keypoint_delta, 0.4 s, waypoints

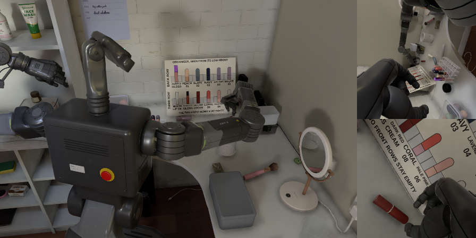R 274 812 1210, 19 98 9, -43 0 90, 18, tips 15 24 125, 15 70 125, 6 43 74, -10 40 66, -21 39 60. L -466 511 956, 25 80 54, -95 10 29, 20, tips 15 -22 125, 16 -71 126, 6 -43 74, -10 -40 66, -21 -39 59. Base. Camera 862, 0 58 82, 100 1 0

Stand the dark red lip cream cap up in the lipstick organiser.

R500536499498500504502500496t500500500i500500500m500500500r500500500l501500500 L500500500496500502505500499t500500500i500500500m500500500r500500499l500500500 B500500500
